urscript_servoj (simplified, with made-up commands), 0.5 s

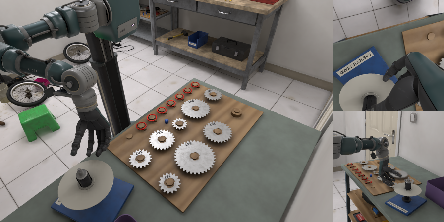R joints 81 99 -90 116 72 -75 -98, 379 -520 128, 42 -68 -60, -23 56 -80, 72, tips 27 -13 123, 21 60 125, 4 87 126, -13 61 121, -28 63 109. Torso joints 711. Base. Camera 815 -719 653, -42 61 -67, 84 55 -4
servoj([1.4207, 1.7350, -1.5683, 2.0170, 1.2571, -1.3048, -1.7175])
rq_move(63)
set_thumb([0.027, -0.013, 0.123])
set_index([0.021, 0.060, 0.125])
set_middle([0.004, 0.087, 0.126])
set_ring([-0.013, 0.061, 0.121])
set_little([-0.028, 0.063, 0.109])
set_torso([0.711])
set_base([0.000, 0.000, 0.0000])

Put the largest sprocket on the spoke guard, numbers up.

servoj([1.4638, 1.7491, -1.4573, 2.0405, 1.3276, -1.4435, -1.7482])
rq_move(62)
set_thumb([0.027, -0.014, 0.123])
set_middle([0.004, 0.088, 0.126])
set_base([0.000, 0.000, 0.0001])
